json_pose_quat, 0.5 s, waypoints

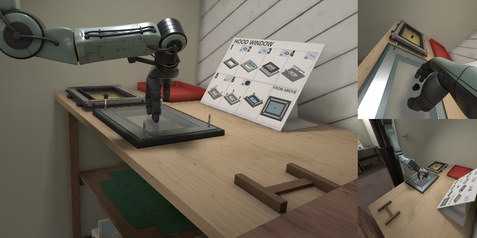R 625 2 38, 0 1 -100, 31 95 0, 62, tips 19 16 148, 31 97 150, 8 96 150, -13 48 79. Base. Camera 216 -880 283, 47 84 -26, 88 -48 5
{"arm": {"position": [0.625, 0.002, 0.038], "rotation": [0.002, -0.159, -0.987, -0.002], "gripper": 0.062, "thumb": [0.019, 0.016, 0.148], "index": [0.031, 0.097, 0.150], "middle": [0.008, 0.096, 0.150], "ring": [-0.013, 0.048, 0.079]}, "base": [0.000, 0.000, 0.000]}

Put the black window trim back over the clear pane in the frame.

{"arm": {"position": [0.627, 0.014, 0.085], "rotation": [0.001, -0.166, -0.986, -0.002], "gripper": 0.060, "thumb": [0.020, 0.016, 0.149], "index": [0.031, 0.096, 0.150], "middle": [0.008, 0.097, 0.150]}}
